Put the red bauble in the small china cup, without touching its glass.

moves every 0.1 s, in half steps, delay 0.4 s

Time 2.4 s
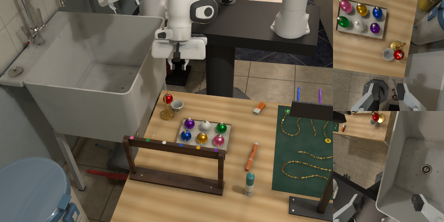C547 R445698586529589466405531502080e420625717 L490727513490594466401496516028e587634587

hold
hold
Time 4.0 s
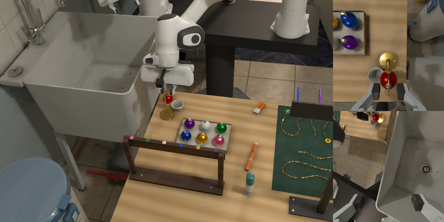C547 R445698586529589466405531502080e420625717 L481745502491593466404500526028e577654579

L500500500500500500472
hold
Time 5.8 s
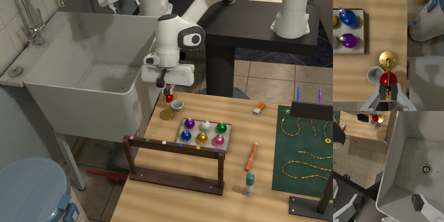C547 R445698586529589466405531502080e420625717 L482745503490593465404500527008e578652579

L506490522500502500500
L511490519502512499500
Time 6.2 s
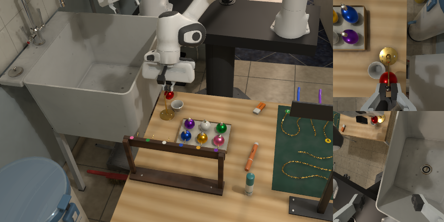C547 R445698586529589466405532502080e420625717 L483744507490593465404500527008e579648581

L513498495505534497500
L511498491503536498500
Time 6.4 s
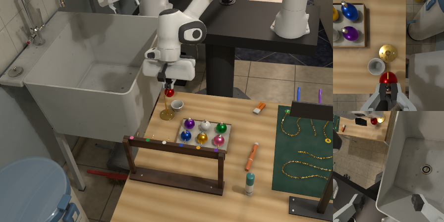C547 R445698586529589466405532501080e420625717 L483742509490593465404500529008e580645582

L510500489504536500500
L507502489503536501500
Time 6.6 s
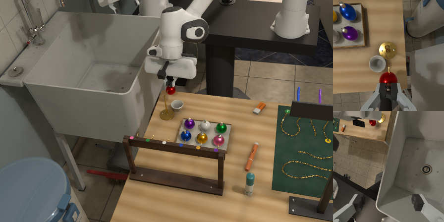C547 R445698586529589466405532502080e420625717 L485742510487594468408501540008e583644581

L507502489501536502500
L505500488501536502500
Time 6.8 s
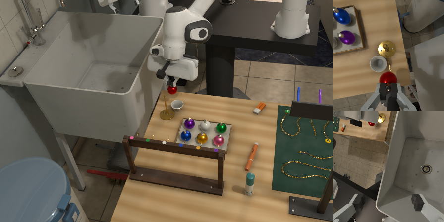C547 R445698586529589466405532502080e420625717 L486741510485594471413501549008e584644580

L504500486501536502500
L504502486499536503500
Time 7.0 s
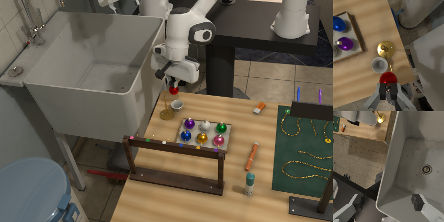C547 R445698586529589466405532501080e420625717 L487741509481595474421501561008e587644577

L504500486500536504500
L501500486500534504500
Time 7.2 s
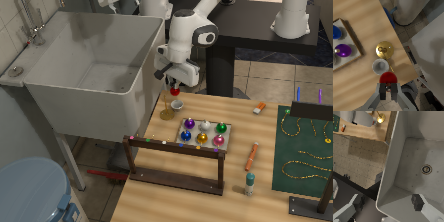C547 R445698586529589466405532501080e420625717 L488741507476595478433500574008e591645573

L502502483498528504500
L501502486498520504500
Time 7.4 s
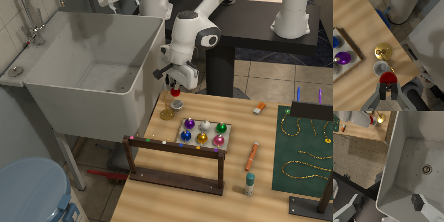C547 R445698586529589466405532501080e420625717 L488742506474595481442500581008e592646571

L500500488499514503500
L502500492
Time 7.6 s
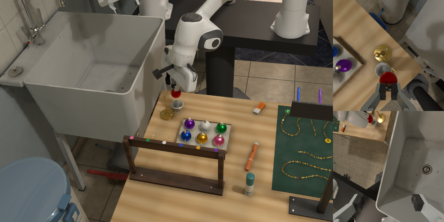C547 R445698586529589466405532501080e420625717 L489741505470594485454500589008e595648568

hold
hold
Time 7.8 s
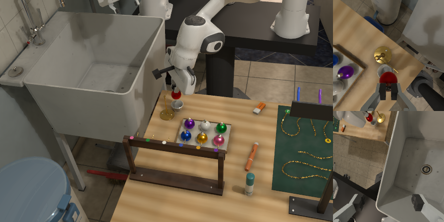C547 R445698586529589466405532502080e420625717 L489742503467594488467500594008e597650565

hold
L498520501
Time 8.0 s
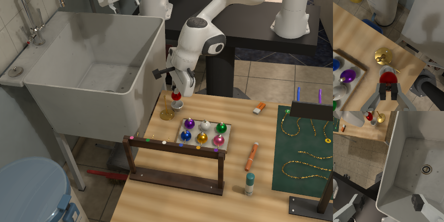C547 R445698585529589466405531502080e420625717 L489742501466593490471500596008e598651564

L498538501
L499546503
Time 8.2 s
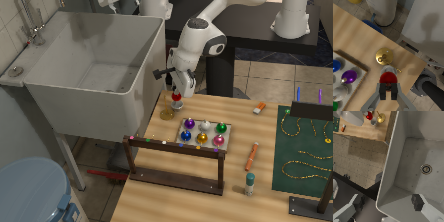C547 R445698586529589466405531502080e420625717 L489742501466593490471500596008e598651564

L500538500
L500528500
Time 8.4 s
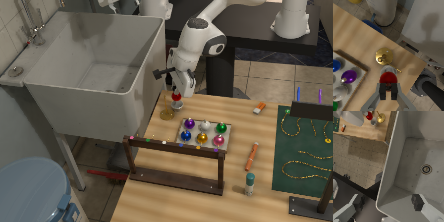C547 R445698586529589466405531502080e420625717 L489742501466593490471500596008e598651564

L500520500
L500508500
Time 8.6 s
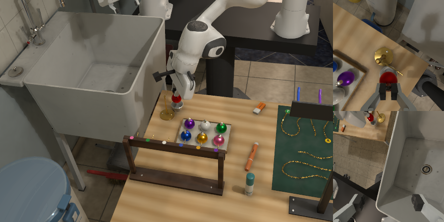C547 R445698585529589466405531502080e420625717 L489747501466593490471500596008e596655563

hold
hold
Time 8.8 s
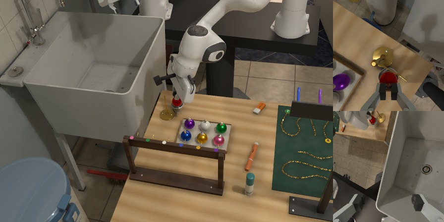C547 R445698586529589466405531502080e420625717 L489751501466593490471500596008e596656563

hold
hold
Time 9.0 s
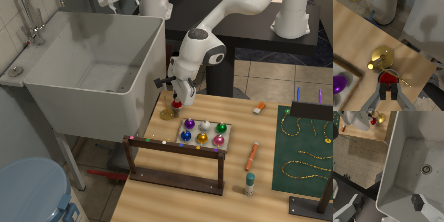C547 R445698586529589466405531502080e420625717 L489752501466593490471500596008e595657563

L500500500500502500526
hold
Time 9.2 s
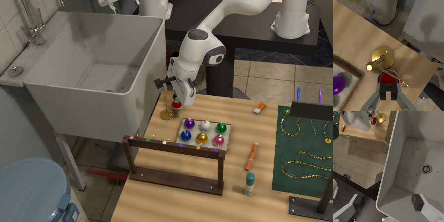C547 R445698586529589466405531502080e420625717 L489753501466593490471500596008e595657563

hold
hold
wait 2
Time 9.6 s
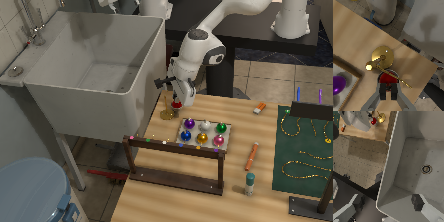C547 R445698586529589466405531502080e420625717 L489753501466593490471500596008e595657562

hold
hold
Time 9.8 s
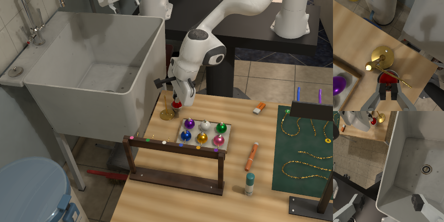C547 R445698586529589466405531502080e420625717 L489753501466593490471500596008e595657562

L501488502
L501468502
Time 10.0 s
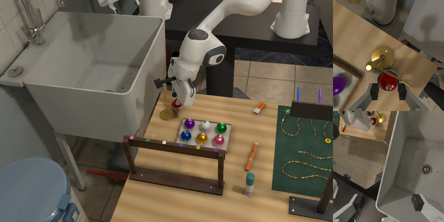C547 R445698586529589466405531502080e420625717 L489753501466593490471500596034e595657562

L505446501e519468505
L513430502e528458509
L517432502
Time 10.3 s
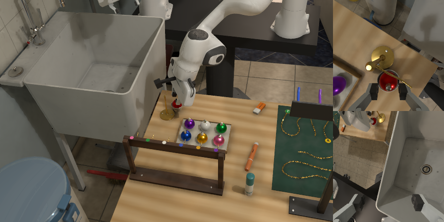C547 R445698585529589466405531502080e420625717 L489753501466593490471500596034e596657563

L512448505500500500500
L506472503
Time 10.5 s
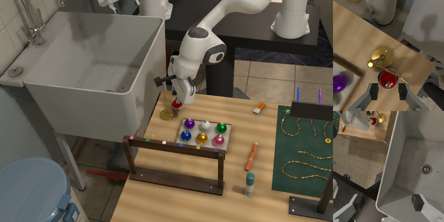C547 R445698586529589466405531502080e420625717 L489750502465593490471500596034e596655563

L504488500
hold
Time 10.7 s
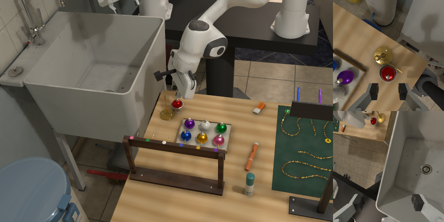C547 R445698585529589466405532502080e420625717 L490742502465593489471500596034e599651564

hold
hold
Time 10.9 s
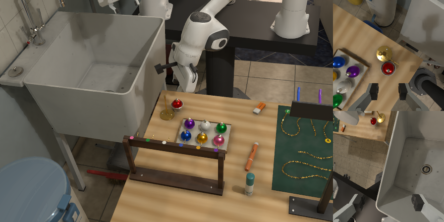C547 R445698586529589466405532502080e420625717 L491736503465593489471500596034e601646565

hold
L500500500
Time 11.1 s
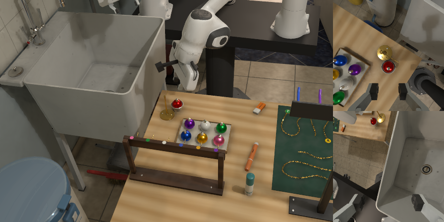C547 R445698585529589466405532502080e420625717 L492734502465593489471500596034e602645566

hold
hold
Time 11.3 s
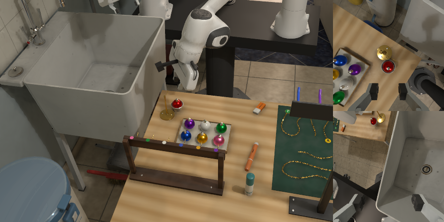C547 R445698585529589466405531501080e420625717 L492734503465593489471500596034e602645566

hold
hold
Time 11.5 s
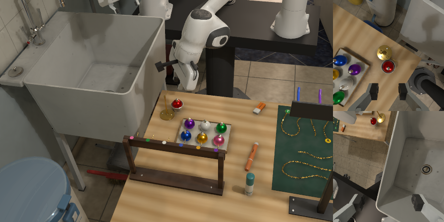C547 R445698586529589466405531501080e420625717 L492734503465593489471500596034e602645566

hold
hold
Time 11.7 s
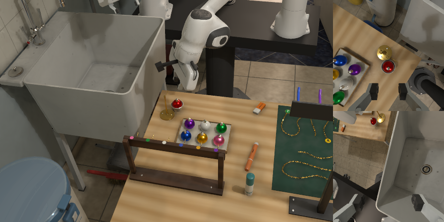C547 R445698586529589466405531502080e420625717 L492734503465593490471500596034e602645566

hold
hold
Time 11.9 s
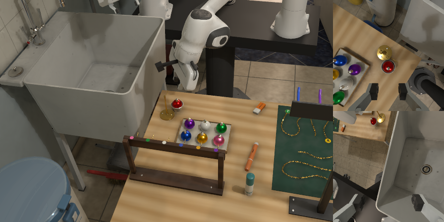C547 R445698586529589466405531502080e420625717 L492734503465593490471500596034e602645566

done
